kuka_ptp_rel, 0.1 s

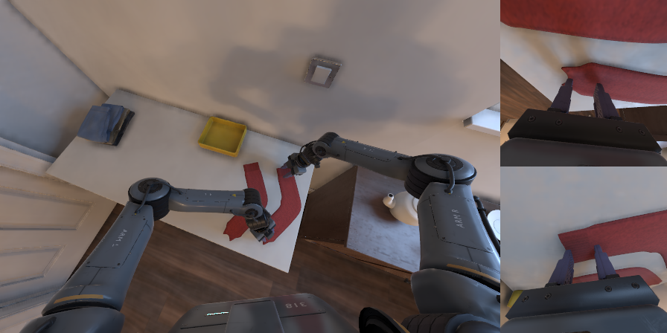R joints 69 41 -107 79 -44 8 34, 481 -209 23, -2 38 -93, -100 -5 0, 40. L joints 57 7 -108 96 -58 -16 31, 195 -79 23, -30 -23 -93, 61 -80 0, 41. Torso joints 549. Base. Head -5 69. Camera 216 -5 826, 36 -3 -93, -9 -100 0

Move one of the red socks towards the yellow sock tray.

R: PTP_REL {A1 -0.12, A2 -0.10, A3 -0.01, A4 -0.21, A5 0.09, A6 0.03, A7 -0.08}
L: PTP_REL {A1 -0.06, A2 -0.06, A3 -0.04, A4 -0.14, A5 0.06, A6 0.00, A7 -0.08}
